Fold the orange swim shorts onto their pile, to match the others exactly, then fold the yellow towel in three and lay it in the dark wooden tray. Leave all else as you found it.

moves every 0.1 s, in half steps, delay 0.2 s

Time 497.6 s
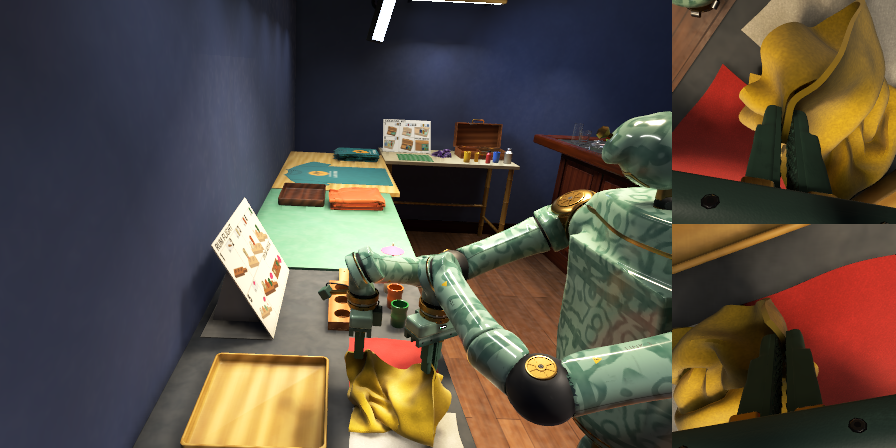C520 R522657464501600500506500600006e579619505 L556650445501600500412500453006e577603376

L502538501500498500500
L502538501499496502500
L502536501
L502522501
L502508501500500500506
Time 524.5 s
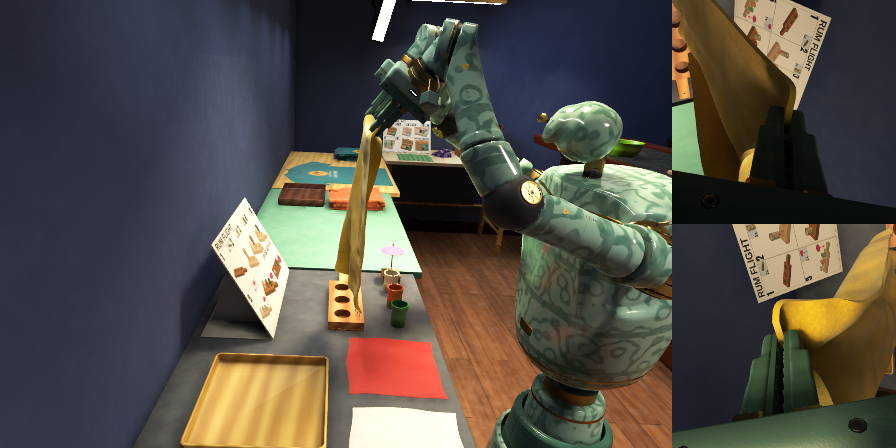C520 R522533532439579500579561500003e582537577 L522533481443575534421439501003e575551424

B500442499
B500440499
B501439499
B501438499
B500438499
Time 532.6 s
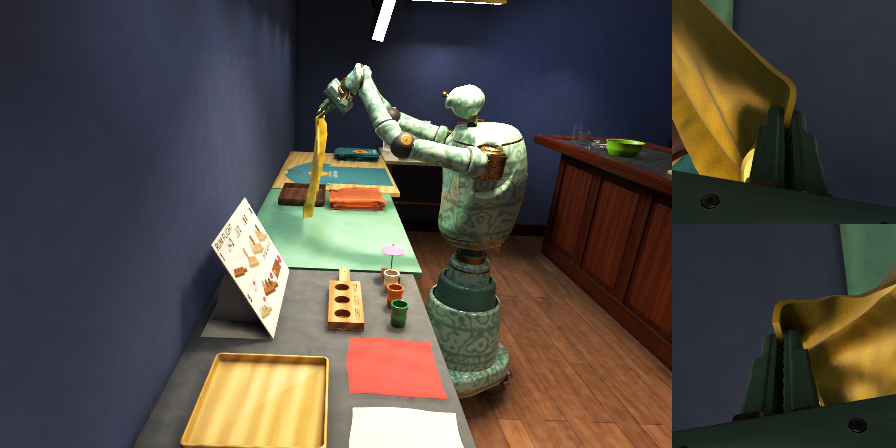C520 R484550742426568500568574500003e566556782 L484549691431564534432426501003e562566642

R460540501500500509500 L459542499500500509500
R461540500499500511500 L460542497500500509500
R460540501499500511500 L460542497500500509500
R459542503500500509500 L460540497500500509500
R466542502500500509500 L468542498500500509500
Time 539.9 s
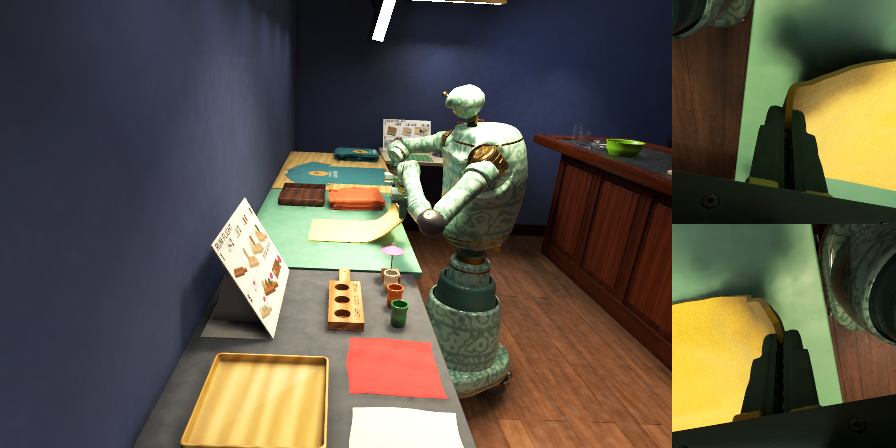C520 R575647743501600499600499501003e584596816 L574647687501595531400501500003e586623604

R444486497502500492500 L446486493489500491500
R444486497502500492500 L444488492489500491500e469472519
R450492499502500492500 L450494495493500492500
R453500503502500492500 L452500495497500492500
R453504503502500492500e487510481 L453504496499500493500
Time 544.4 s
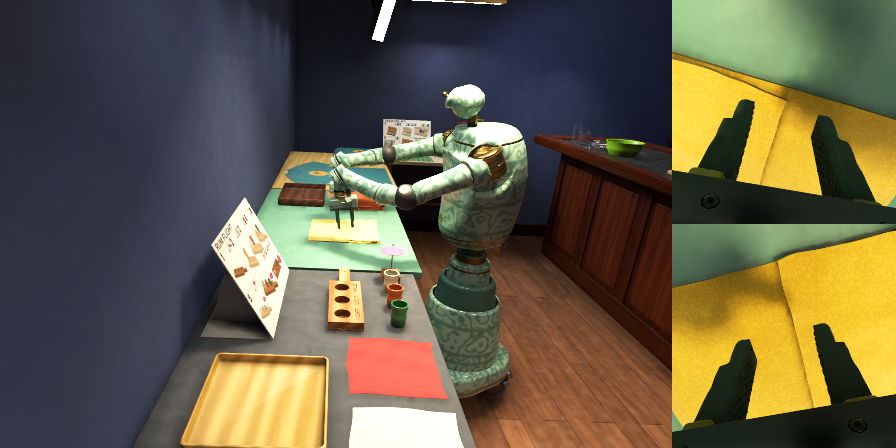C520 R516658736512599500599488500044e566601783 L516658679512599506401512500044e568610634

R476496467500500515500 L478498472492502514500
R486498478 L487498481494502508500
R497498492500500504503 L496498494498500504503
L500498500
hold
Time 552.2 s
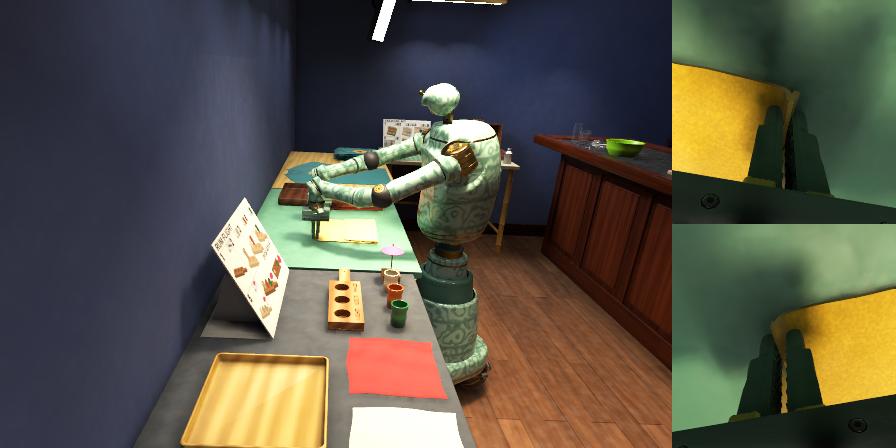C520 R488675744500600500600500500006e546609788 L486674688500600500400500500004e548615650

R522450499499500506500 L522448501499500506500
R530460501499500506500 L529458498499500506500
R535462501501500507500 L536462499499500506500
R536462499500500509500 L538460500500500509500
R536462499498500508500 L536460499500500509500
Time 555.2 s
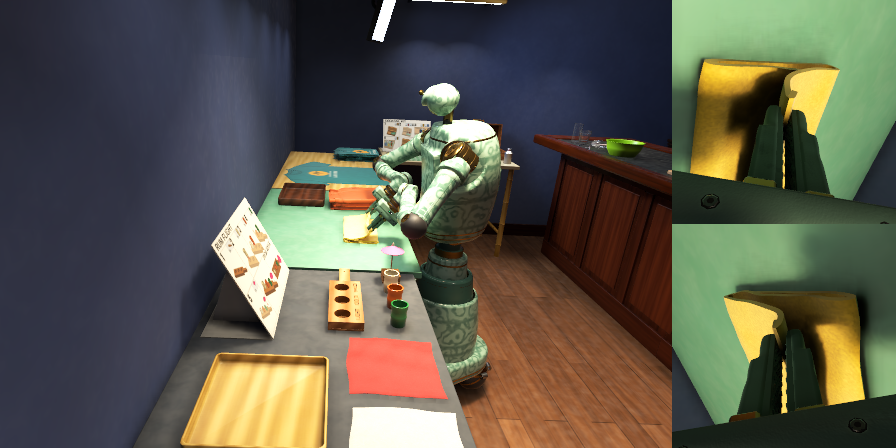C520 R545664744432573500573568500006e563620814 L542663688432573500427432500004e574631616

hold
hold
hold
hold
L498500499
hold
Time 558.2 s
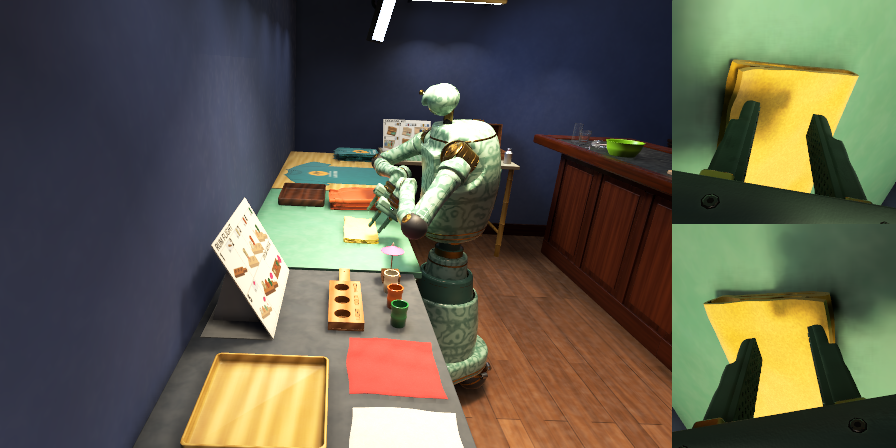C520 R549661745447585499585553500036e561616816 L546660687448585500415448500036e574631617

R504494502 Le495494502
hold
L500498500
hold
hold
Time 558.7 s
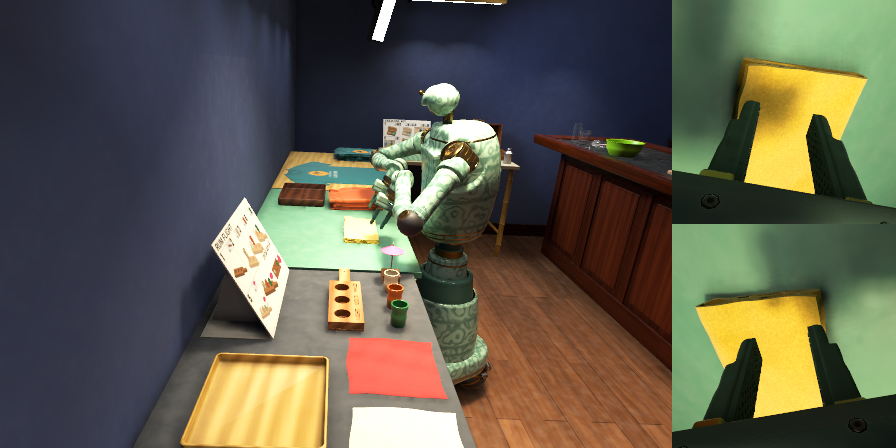C520 R551658745458591500591542500036e558612816 L548657686458591500409458500036e571629617

hold
L502500501
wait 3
R496496500491512496503 L496498498506488496500
R490494502484522491504 L490496498515478491504
R488496503481526489500 L488496497518474489500
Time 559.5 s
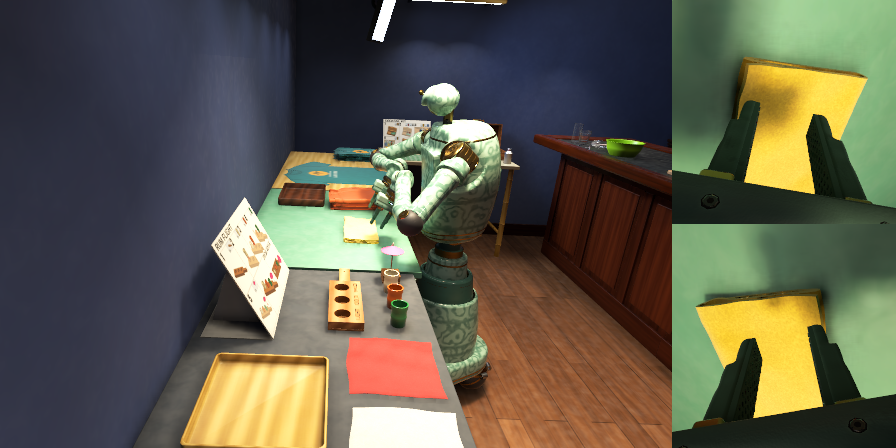C520 R551658745458591500591542499037e558612816 L548657687458591501409458499036e571629617

R488496503480526491500 L488496497518474489500
R488494503480526491500 L488494497518474490500
R488494501481526489504 L488494497519474491504
R486494502483526490500 L488496497520474489500
R486492502482524492500 L488496497518474489500
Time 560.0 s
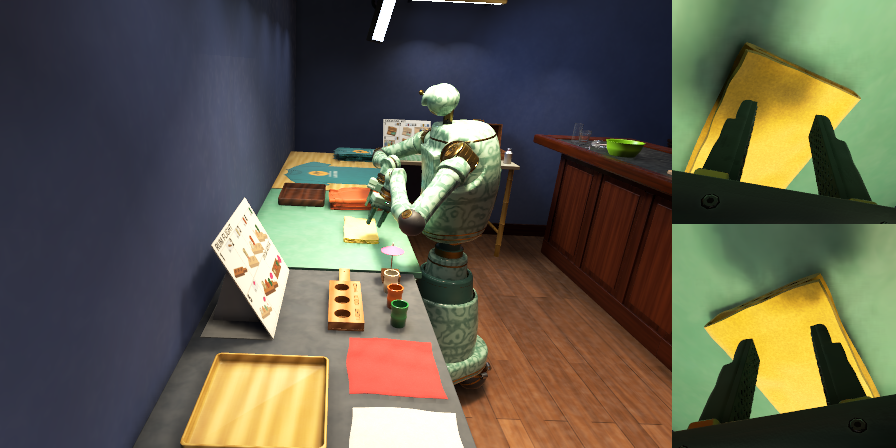C520 R547657746466594493590530470044e562610822 L545656686466594507410469470044e571627614

R486494502480524491500 L487494499518474490500e513504491
R487494500480526491504 L486494498518474490504
R488494501480526491500 L488494497518474490500
R487494500483526490500 L488494497519474491500
R486494502483526490500 L487494499519474491500
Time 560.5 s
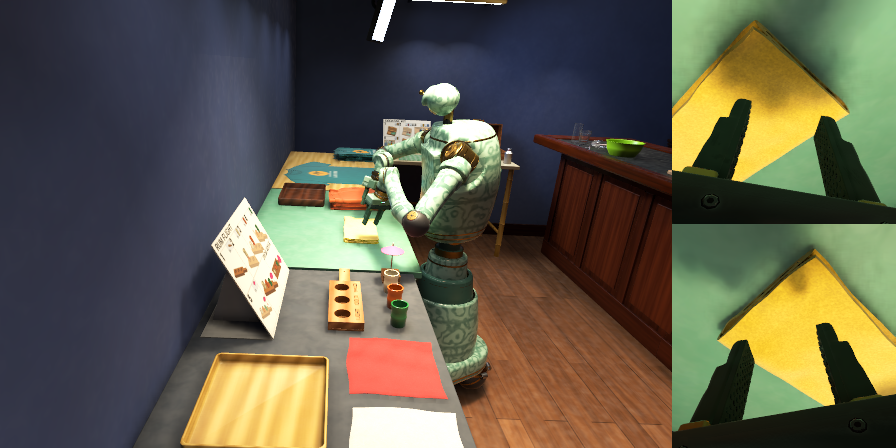C520 R544655746472595485583516447048e566609827 L541655685472595515417484447048e575627611

R486494502482526492503 L487496499518474490503
R488500501488530497500 L490502498511472496500
R492506498496534500500 L492508498504470500500
R492510498499534502500 L493510501502468501500
R491510500499534502500 L493510501499468502500
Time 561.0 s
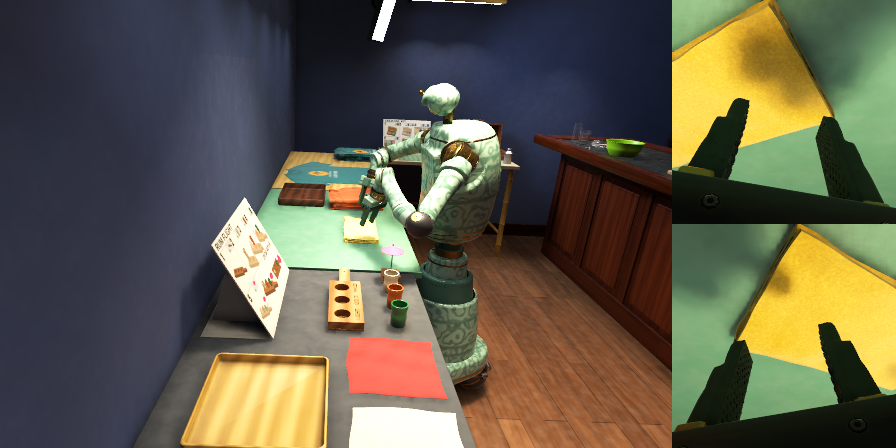C520 R540655747473594478565500424051e569609830 L538655685474594522435500424051e577627609

R494510499499536502500 L493508501499468502500e499514517
R494510499499536502503 L496508500501466503503e499516517
R494510499499536502500 L496510498501466503500e498512514
R494510499499536502504 L494510499501468503500
R493508501501536503500 L494510499499468502500
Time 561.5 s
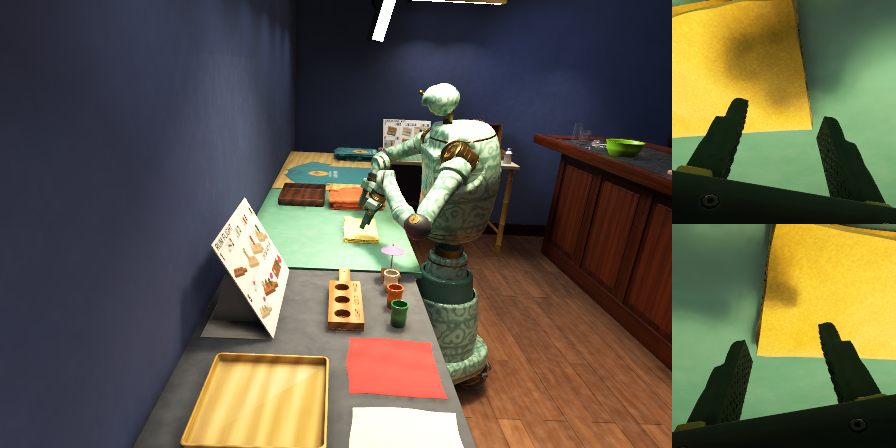C520 R538658746467593487536500407054e567612826 L536657685467593514461500408054e577630612

R493510501501536503500 L496510500499468502500
R494510499499536502500 L494510499501468503500
R496510500499532502500 L494508499502470501500
R498504499500520500500 L497504501500480500503
R500500500
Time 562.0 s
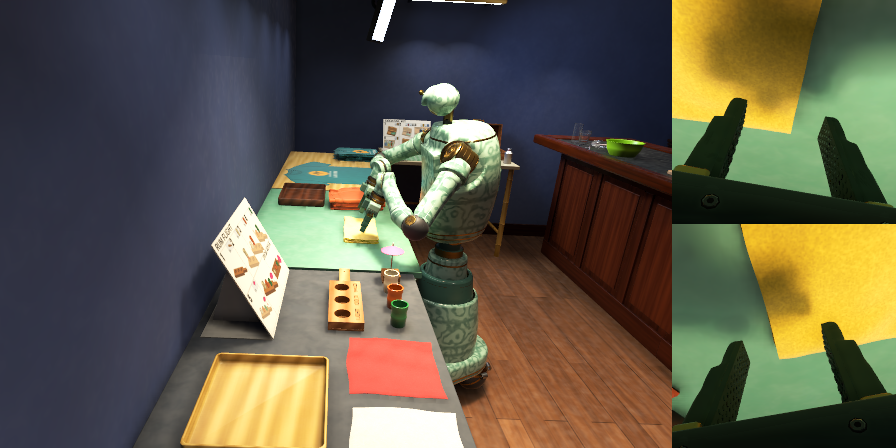C520 R536660746463593498506500400055e563615820 L534660685463593504488500401054e575632617

hold
hold
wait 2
R500512500497500501500 L503512499502500501500
R500526500496500500500 L500524500504500500500
R500530500496500500500 L500528500504500500500
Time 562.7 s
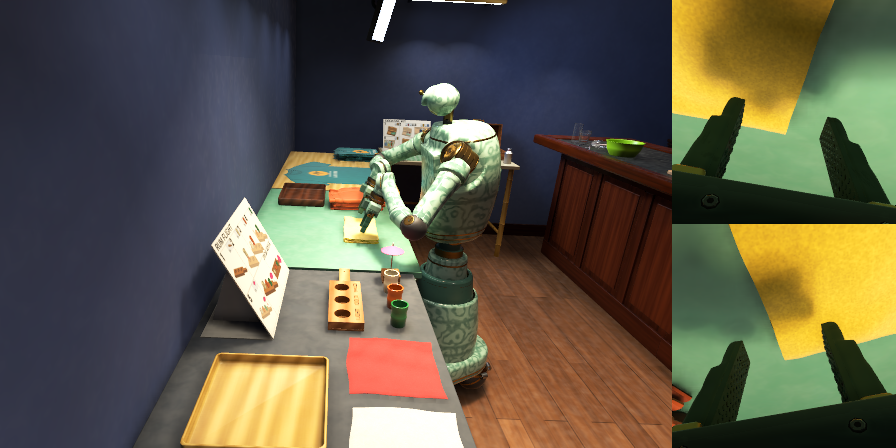C520 R535661746463593501497500400055e562615818 L534661685462593501497500400057e575633618

R500530500496500500500 L500528500504500500500
R500530500496500500500 L500530500504500500500
R500530500495500502500 L500528500504502500500
R500530500 L502528501504502500500
R500528500496500500500 L502526501504500500500
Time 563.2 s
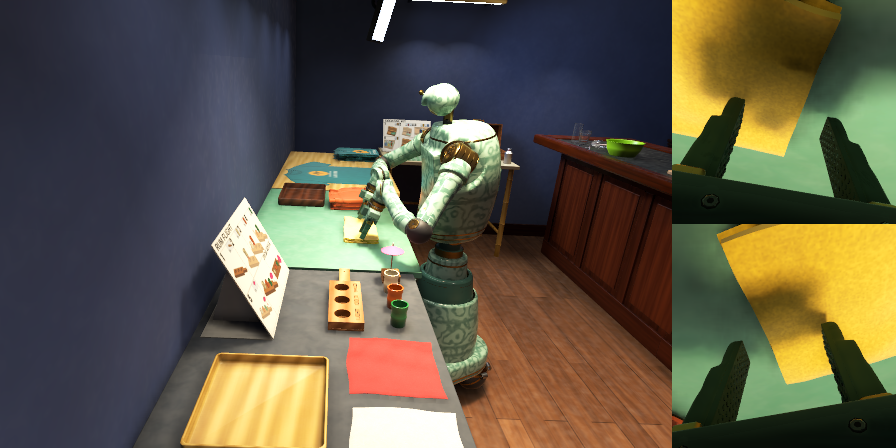C520 R535668746463593498496497400055e566620819 L533667685463593504497503400057e580636617

R501516498 L500514500
L500506500502500501500
hold
hold
R502508501
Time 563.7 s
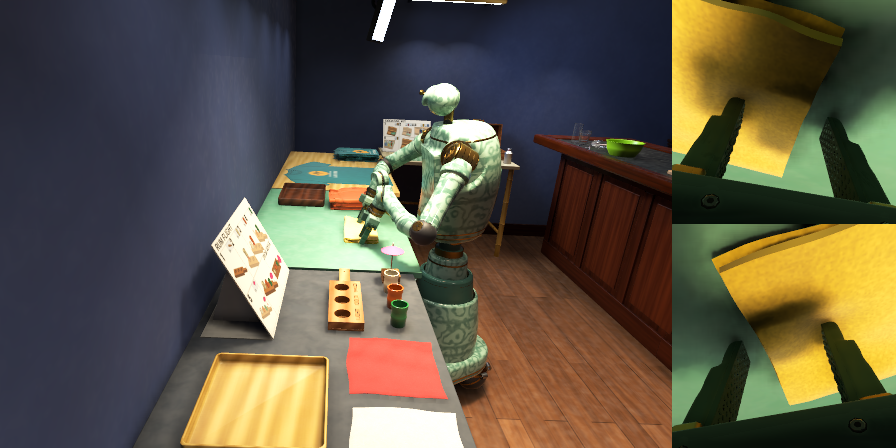C520 R535673746462592495496493400054e569622821 L533673685462592508496507400057e583636615

L500506500
hold
hold
R502508496503498499495 L501504503498500499493
R501508494503498499489 L502504505498500499486
R501508494 L502506505
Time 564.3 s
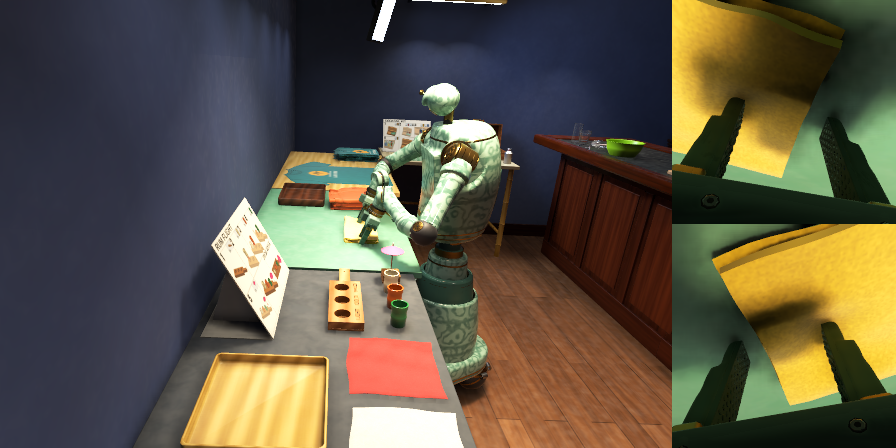C520 R535673746462592494496492400054e569622821 L533673685462592508496507400056e583636615

R502508496503500497490 L500506504498500499490
R501508494501500498490 L501506507498500499490
R500508496503502499495 L500504504498500499495
R500508496 L500506504
R500508496503500497492 L500506504498500499493
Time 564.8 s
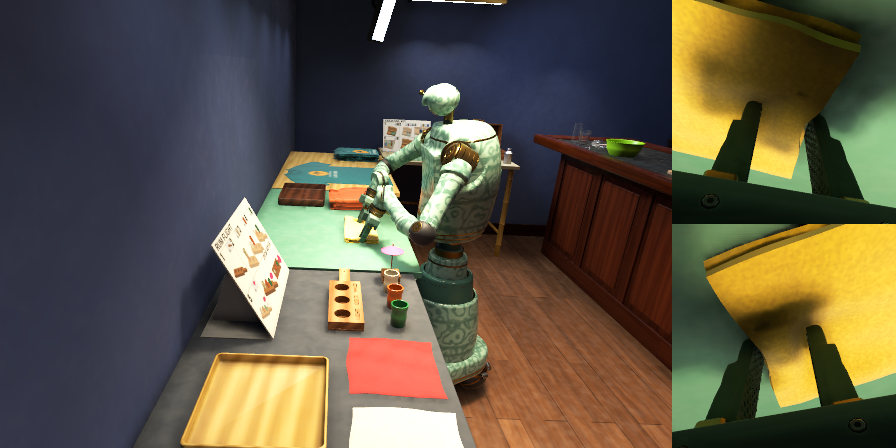C520 R535673744462592493497492400034e568622819 L534673687462592509496508400033e582637617

R501508494 L501506507
R500508496503500499494 L500506504496500498493
R501508494 L499506506
R501508494503500499492 L500506504498500499492
R501508494 L501506507
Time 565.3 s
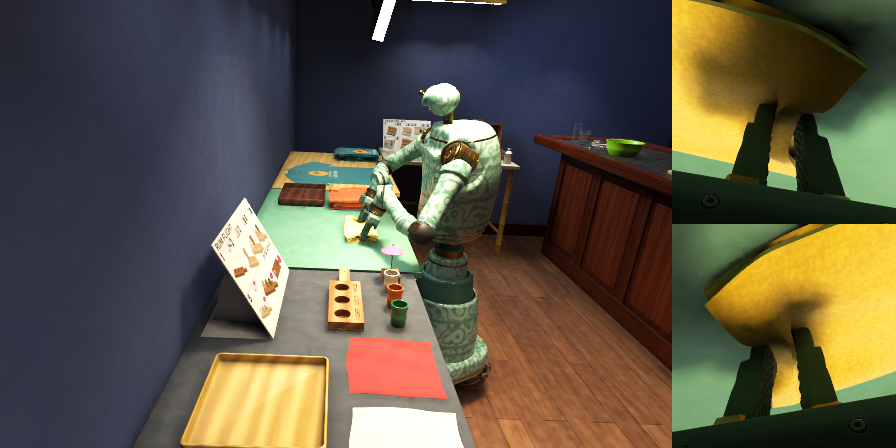C520 R535673742462592494497492400018e567623817 L534673689462592508496507400017e582638619

R501508494501500498493 L501506507
hold
hold
L499506502501500498490
hold
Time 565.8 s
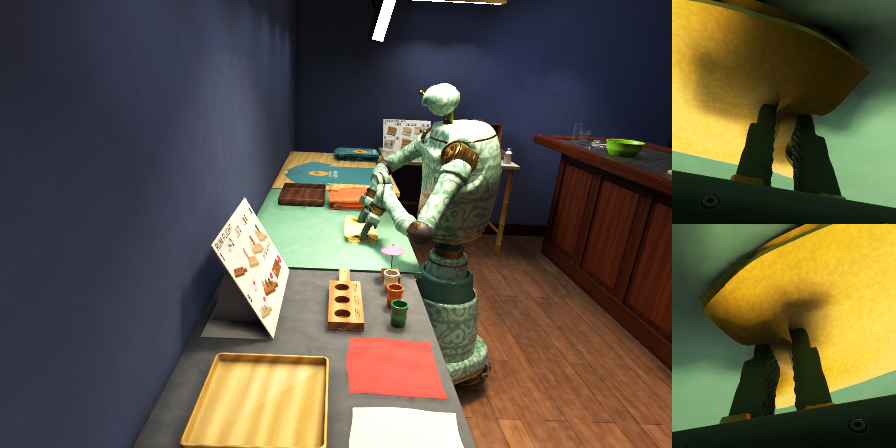C520 R535673741462592495497493400013e567623816 L534673690462592508496507400014e581638620

L500506500499498497497
L500506500498498499495
L500506500500500500494
L500506500500500500495
L500506500499500497495
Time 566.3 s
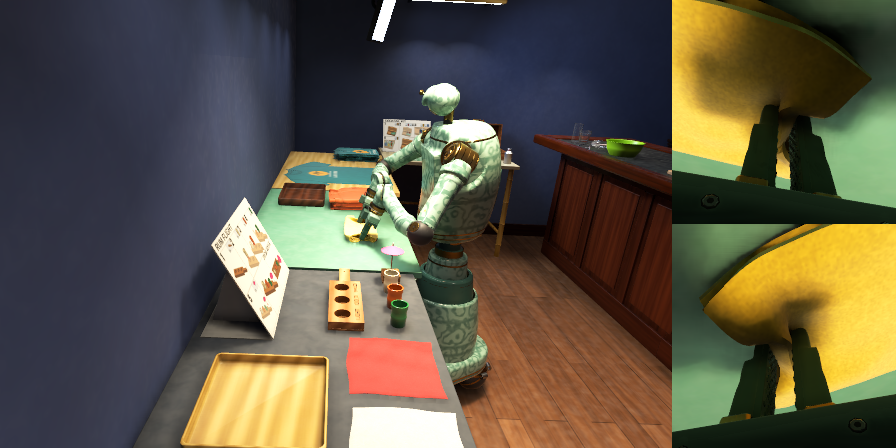C520 R535673741462592495497493400013e567623816 L534673690462592508497507400010e581639620

L500506500499500497495
hold
hold
R499494497 L498494499
R499480497 L498480499
R499472497 L498470499
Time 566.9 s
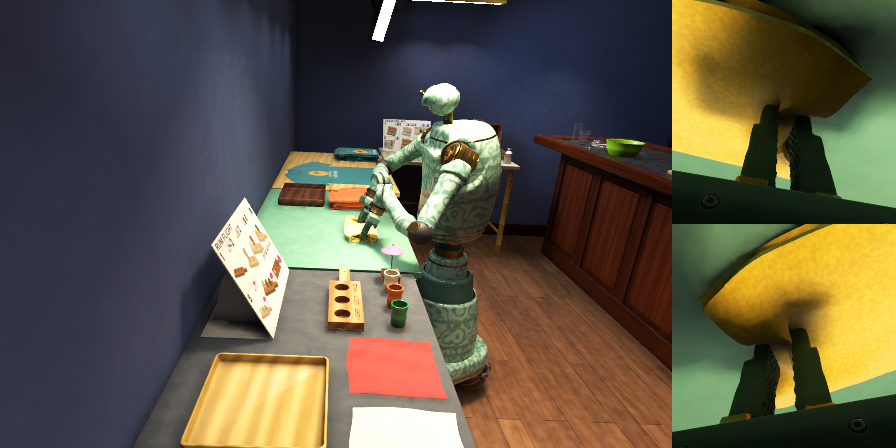C520 R535673741462592495497493400013e567623816 L534673690462592508496507400010e581639620

R498468499 L497466501
R498468499 L497466501
R496466500 L496466500
R489462499 L487462499
R480458500 L480458500
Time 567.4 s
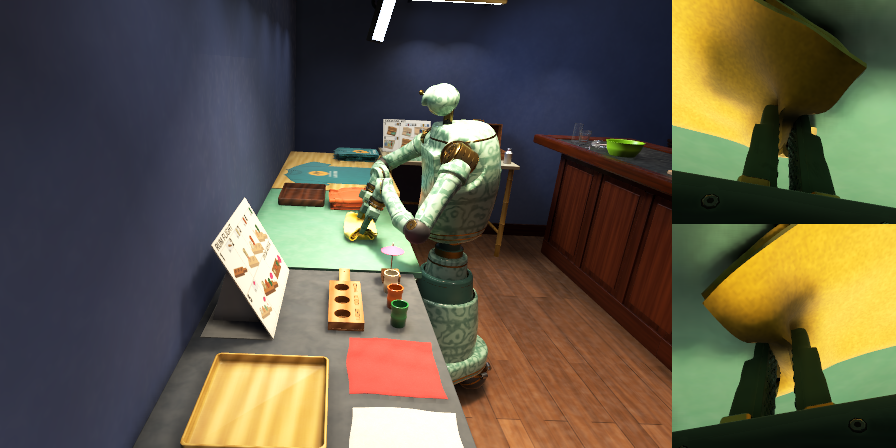C520 R534666741462592495497493400013e564620816 L533665690463592508496507400009e578637621

R476456500 L476456500
R473454501 L474456499
R474454499 L473456501
R476456500 L475456502
R476456500 L474456499
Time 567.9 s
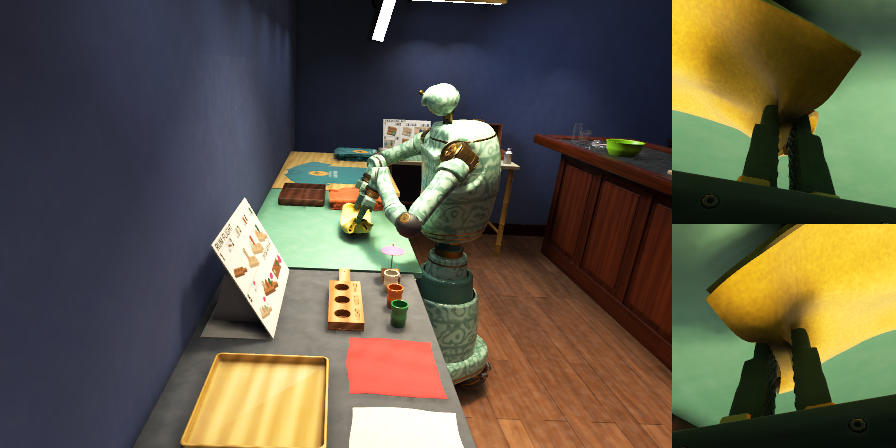C520 R529655741462592495497493400013e559614815 L528654690463593508497507400009e570631622

R476456500 L476456500
R474454499 L476456500e473472507
R473454501 L474456499
R476454500 L474456499
R478458501 L478458501
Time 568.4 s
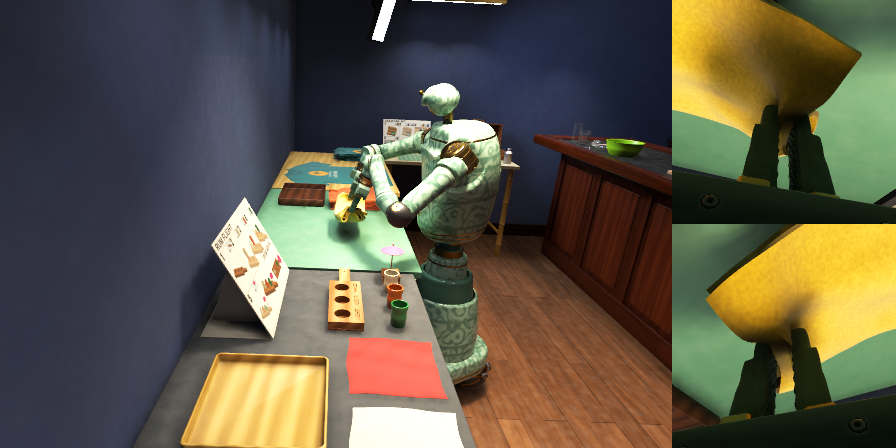C520 R522643741462592495497493400013e554605814 L521642690463593508497507400009e561623624

R487474500 L487474500
hold
hold
hold
hold
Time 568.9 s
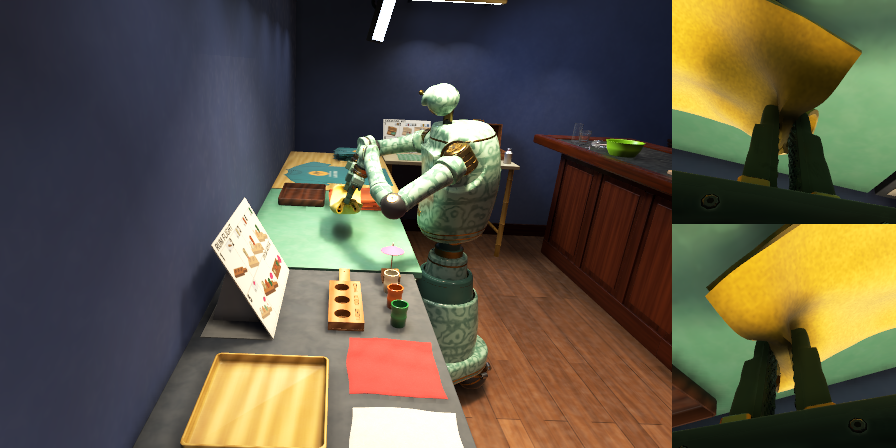C520 R517635741462592495497494400013e551600813 L516634690463593508497507400009e556616624

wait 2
B500496500
B500489499
B499482498
R500500504498500499500 B499475498
B498468497
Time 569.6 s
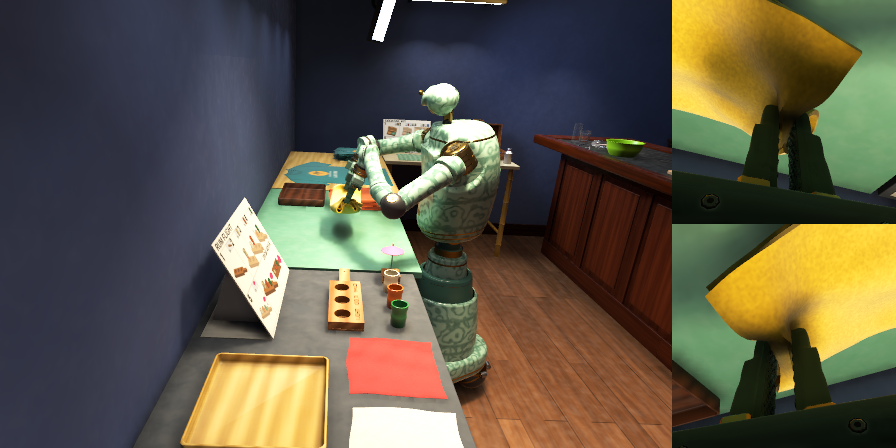C520 R517635744462592495497494400013e552600815 L516634693463593508496507400009e556616627

B498462496
B498457496
B498451496
B497447495
B497444495
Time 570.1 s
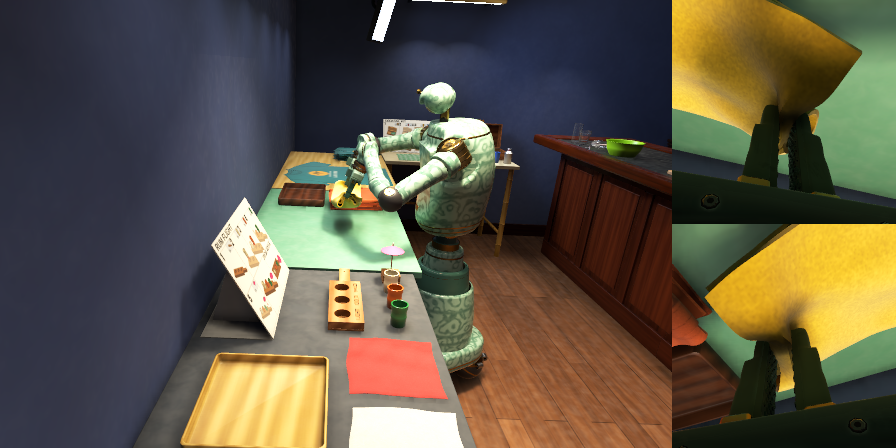C520 R519635766463593495496493400013e554600835 L517634715463593508495507400009e556616646

B497441495
B497440494
B497441494
B497441495
L501498498500500500490 B497442495
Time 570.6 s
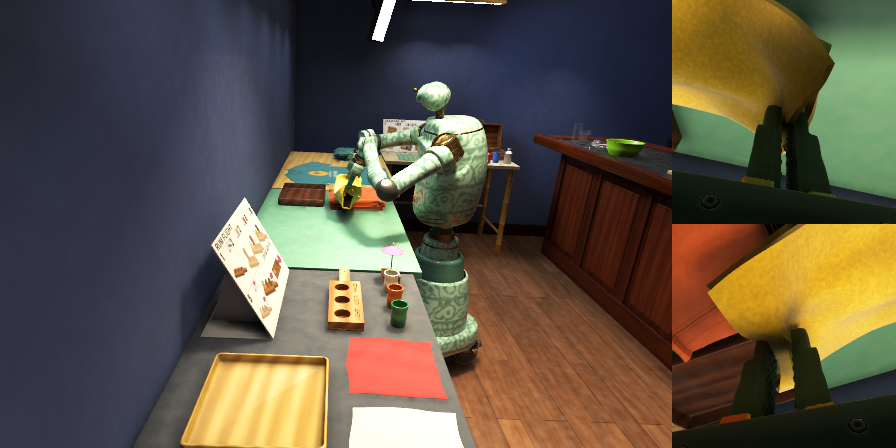C520 R521635800462593496494493400013e558600867 L518634749463593509493507400006e556616678

B497445495
B498449495
B498452495
R501498498 B498458496
B498464497
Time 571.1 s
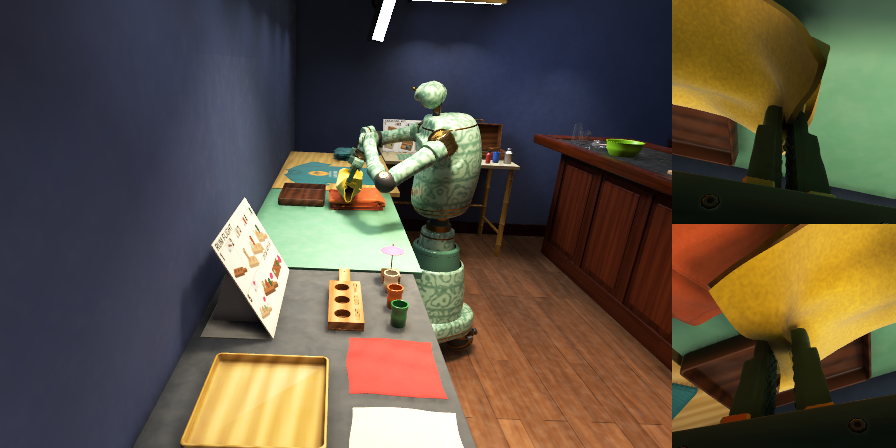C520 R525635832462593497492493401013e563600899 L521634781463593509491507401005e557616710

B498470497
B499477498
B500484499
B500492499
hold
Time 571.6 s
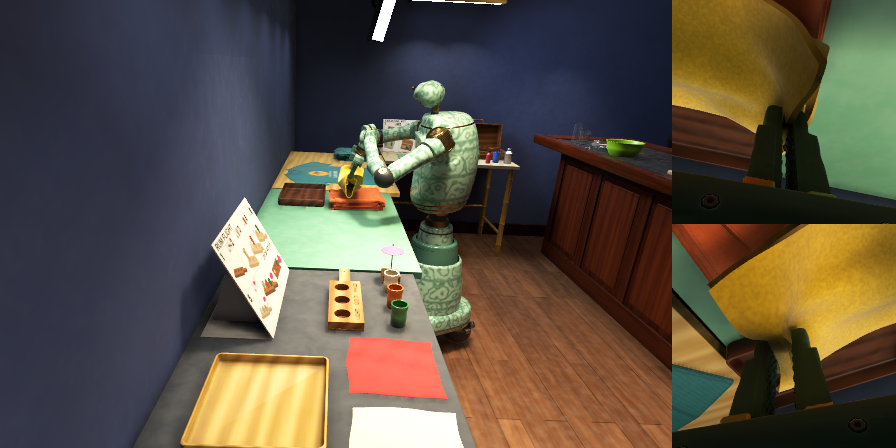C520 R527635850462593497491493401013e566600918 L522634799463593510490507401005e558616730

hold
hold
hold
hold
hold
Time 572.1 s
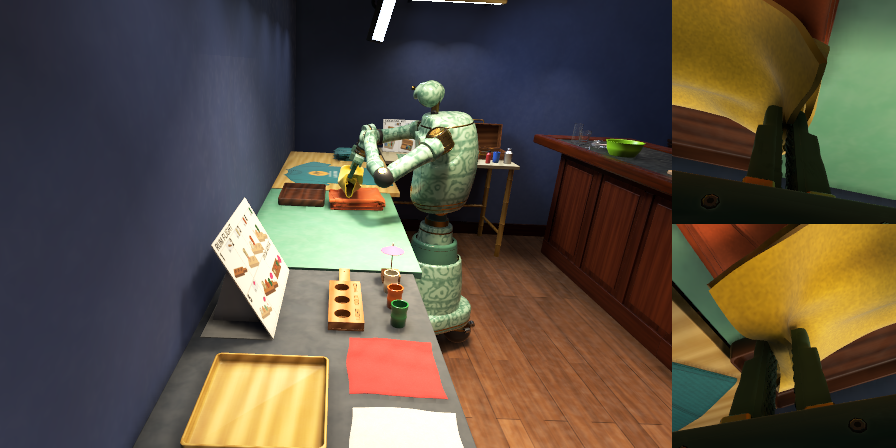C520 R527635851462593497491493401013e566600921 L522634800464593510490507401005e558616732

R479500508500498500500 L480500506
R456502515 L458502514499498502500
R445502519501498503500 L450504519499496502500
R445502519500496504500 L450502519501496503500e494512537
R446500517500496504500 L450500517501496503500e496512538
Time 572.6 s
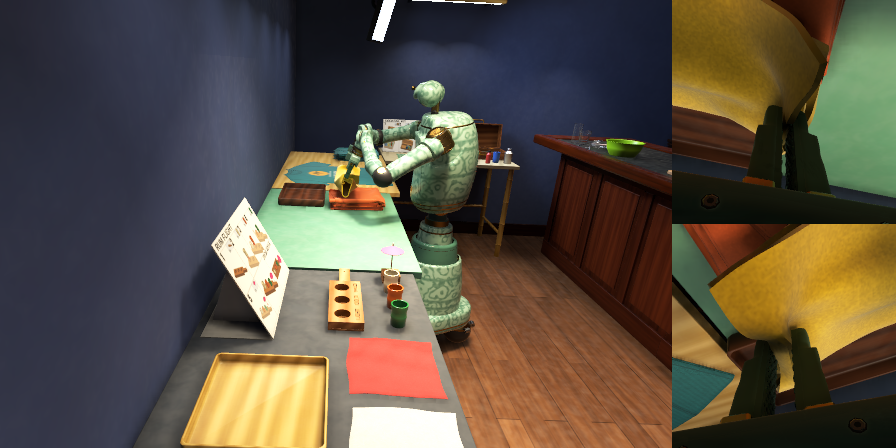C520 R520635853463593497492493401013e566601920 L516635802463593509492506401005e557617735

R446500517501496503500 L450502517501496503500
R445500519501496503500 L450502517500496504500
R446502517501496503500 L450502517
R448500518500496504500 L450500517501496503500
R448500518 L450500517501496503500
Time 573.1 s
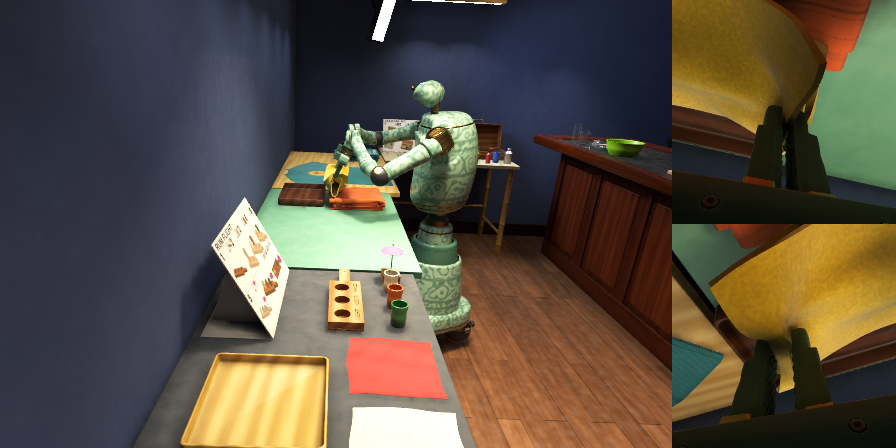C520 R507636857461592496495494400013e566603919 L504636806462592508495507400005e555618745

R446500517501496503500 L450500517500496504500
R445500519501496503500 L450502517500496504500
R445500519500496504500 L450502517501496503500
R446502517 L450502517501496503500
R453508512501498503500 L455508512
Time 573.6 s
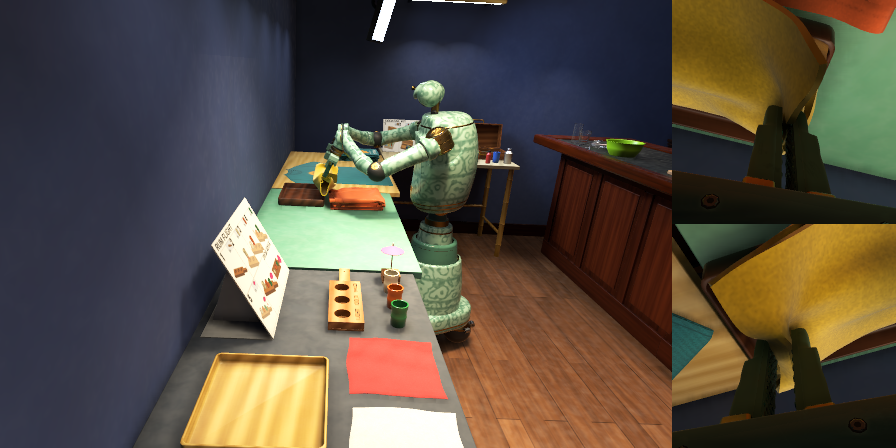C520 R491637862460592494499493400013e564603915 L489637811461592507498507400005e552615754

R459512508 L462514507
R460516506 L463516503
R460516506 L463516503
R460516506 L463518505499500502500
R460516506 L463518505
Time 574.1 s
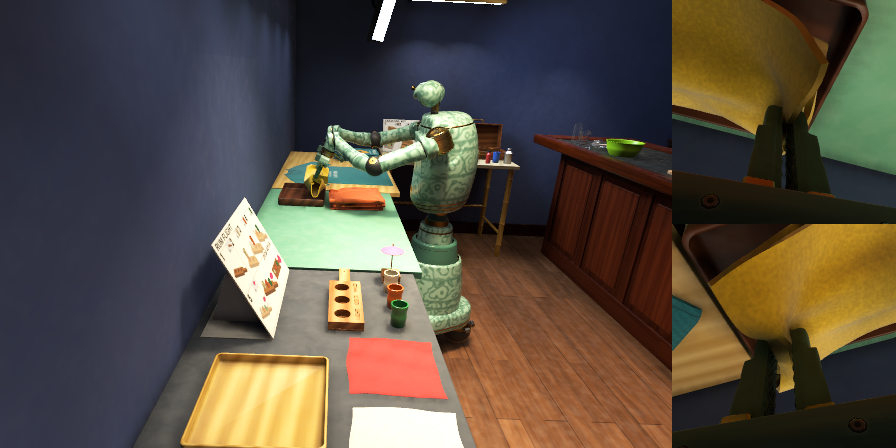C520 R478641865460591494500493400013e560603908 L477640814460591507500507400005e550611761

R460516506 L463518505
R463520505 L465520504
R476532504 L479530503
R490542502 L491542500
R499550502501500503500 L499552497
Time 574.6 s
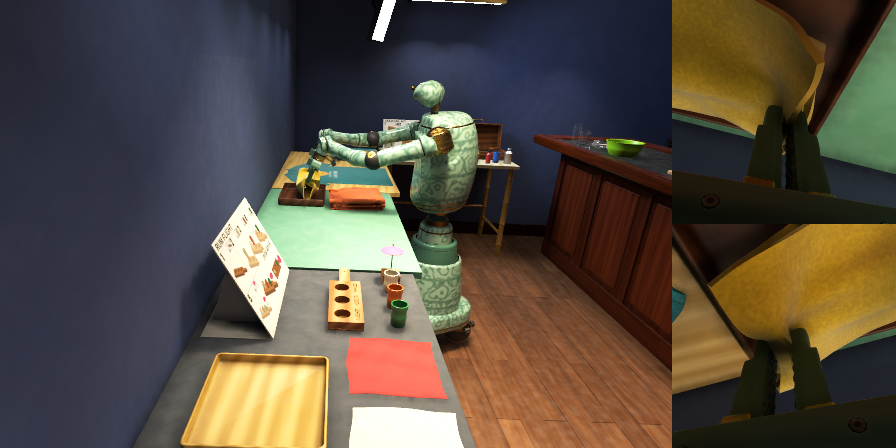C520 R468646866460591494500493400013e556601899 L468646815460591506499507400005e548605769

R500552500 L501552498
R499552502 L501552498
R498546504 L498546499
R501528503 L501528498
R502508501 L501508498
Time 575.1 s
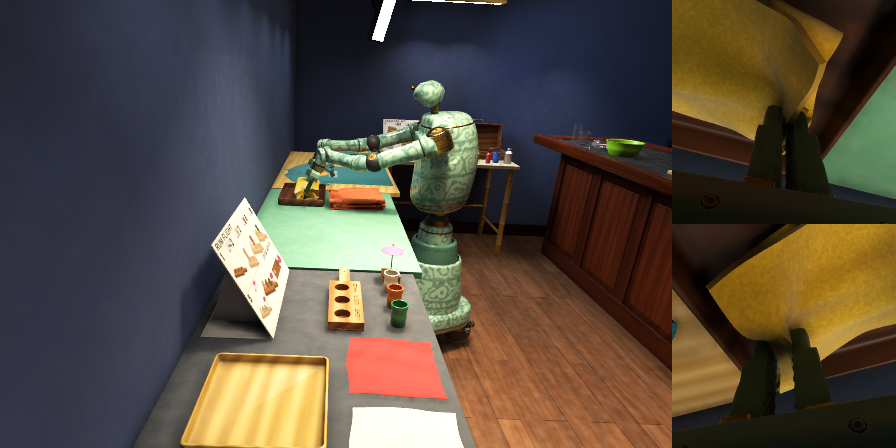C520 R467661867459591494500493400013e557606895 L467661815460591506499507400005e550608772

hold
hold
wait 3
R502496501
hold
hold
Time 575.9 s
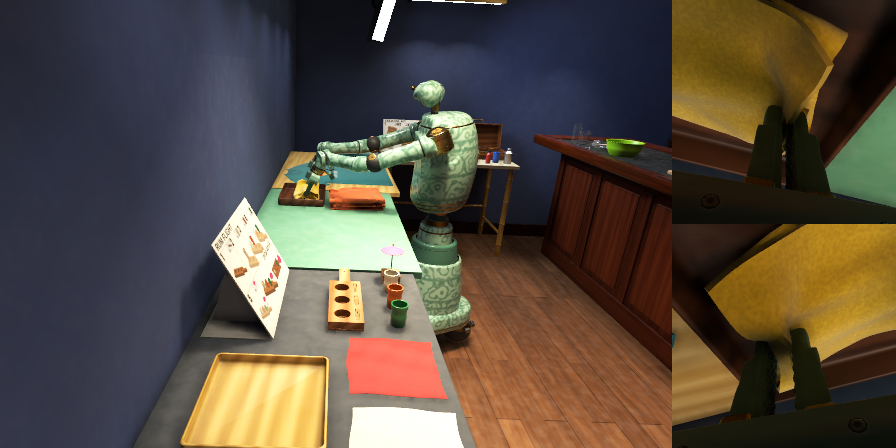C520 R467663867459591494500493400013e557607894 L467663815459591506499507400005e550609773

hold
R502508501 L503508499
R502516501 L503516499
R500518500 L502520501
R500518500 L500518500
R502518501 L500518500
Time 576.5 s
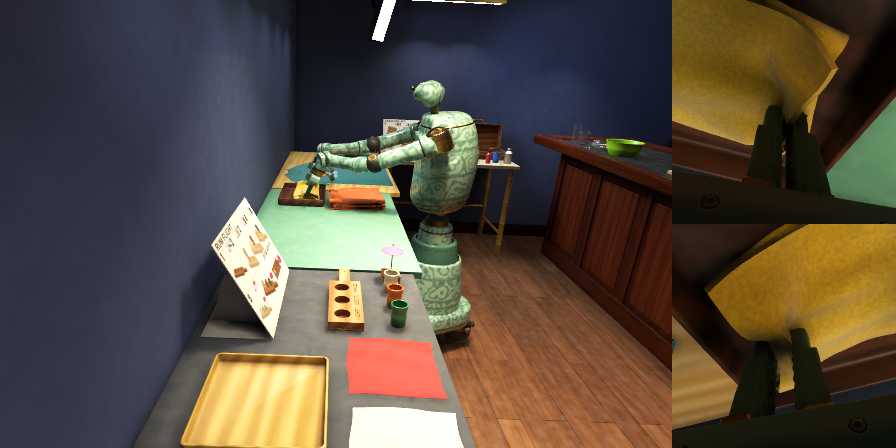C520 R467666867459591494500493400013e558608893 L467665815459591506499507400005e551609773

R500516500 L500516500
R500508500 L502510501
hold
R502500501
hold
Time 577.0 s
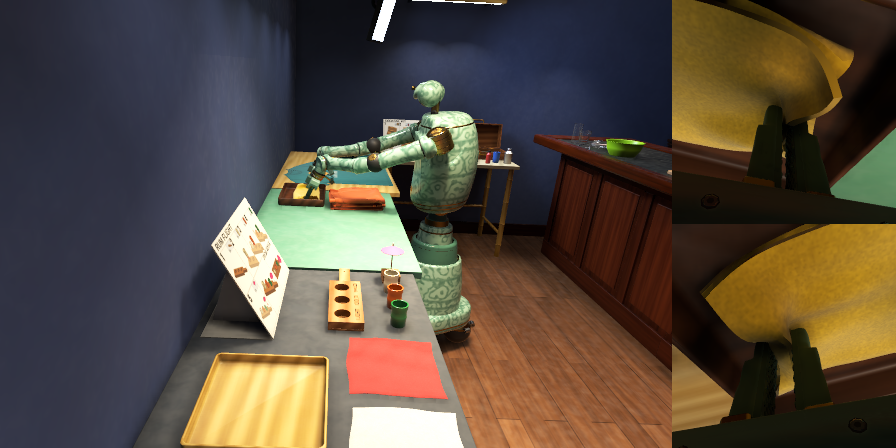C520 R467670867459591494500493400013e558609891 L467669815459591506499507400005e551609776

hold
R500498500
L501502498500498500510
R499498502 L502502496500498500503
R501500503500500500510 L502500496
R501498503 L502498496500500500507
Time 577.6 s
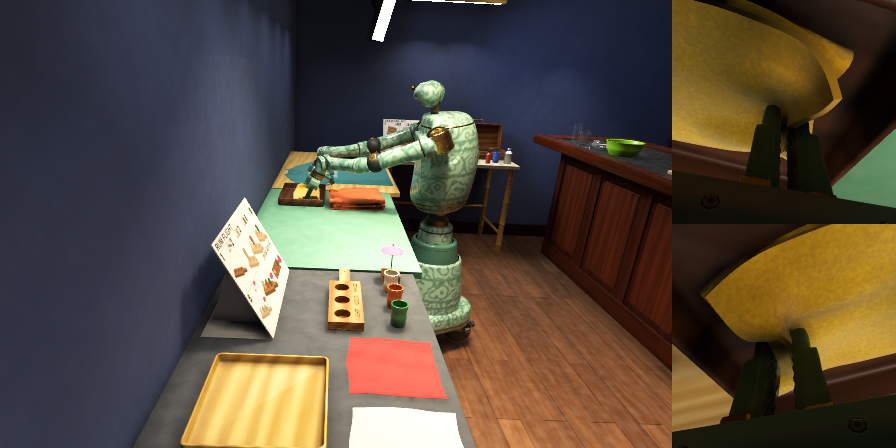C520 R467670867459591494500493400013e558609891 L467669815459591506500507400015e551609776

R502500505 L501500494500500500514
R500500504502500501497 L501500494
R500500504500500500507 L501500494500500500521
R500498504500500500500 L501500494
R500498504500500500507 L502498496500500500511
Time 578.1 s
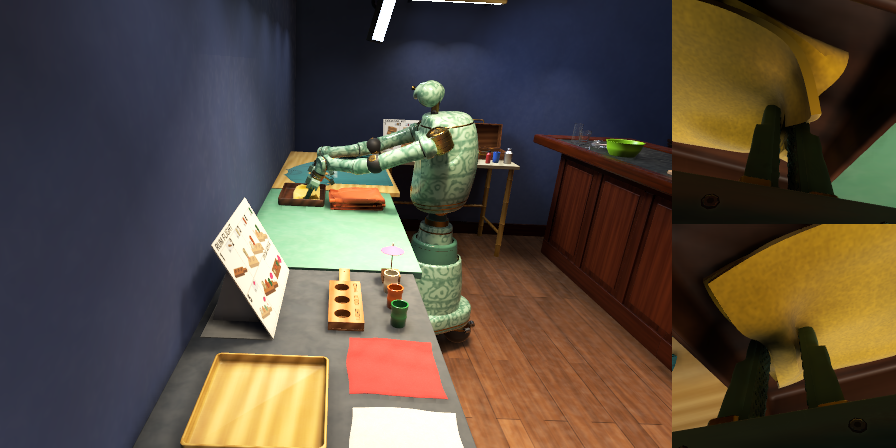C520 R467670868459591494500494400022e558609892 L467670814459591506500507400007e551610774

R502498505 L502498496
R503496503 L502498496
R504486502 L502484496
R504472500 L503470497
R504464500 L505464498
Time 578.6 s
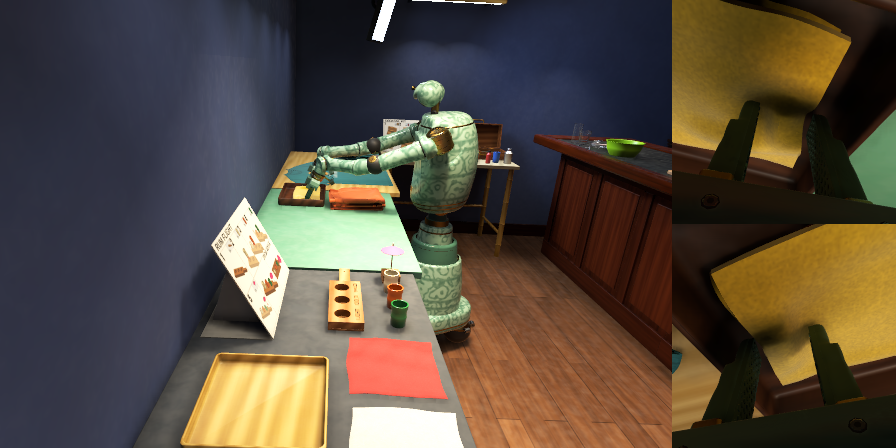C520 R467670869459591494500493400037e558609893 L467670813459591506500507400036e551611773

R504462500 L504464500
R504462500 L504464502
R504464500500500500503 L504464502
R505464498 L504464500
R510464498501500498511 L507462499499500497514
